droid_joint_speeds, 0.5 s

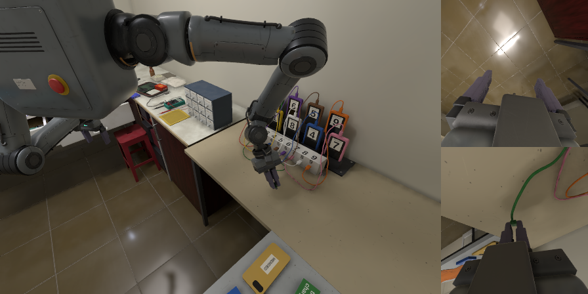R joints -8 90 -52 112 -61 -37 87, 88 -578 72, -31 -41 -86, 50 -84 21, 11. L joints -31 -2 8 129 15 -98 -22, 247 305 85, 0 0 -100, 0 -100 0, 94. Torso joints 488. Base. Camera -455 -503 672, 76 18 -62, 19 -98 -5

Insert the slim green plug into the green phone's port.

[0.27, 0.04, 0.27, 0.40, -0.29, 0.03, 0.82, 1.00, 0.00, 0.00, 0.00, 0.00, 0.00, 0.00, 0.00, 0.00, 0.000, 0.000, 0.000, 0.000]
